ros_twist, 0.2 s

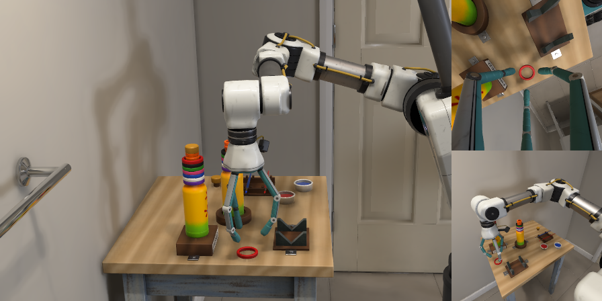R 530 179 56, -1 -1 -100, -57 82 0, 59, tips 0 -36 199, 31 18 199, -31 18 199. Camera 337 1419 636, 17 -94 -30, -98 -17 -5

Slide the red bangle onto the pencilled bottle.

twist: {linear: {x: 0.000, y: 0.000, z: -0.021}, angular: {x: 0.01, y: -0.01, z: 0.00}}
gripper: {position: 0.059}
thumb: {thumb_x: 0.000, thumb_y: 0.000, thumb_z: 0.000}
index: {index_x: 0.000, index_y: 0.000, index_z: 0.000}
middle: {middle_x: 0.000, middle_y: 0.000, middle_z: 0.000}
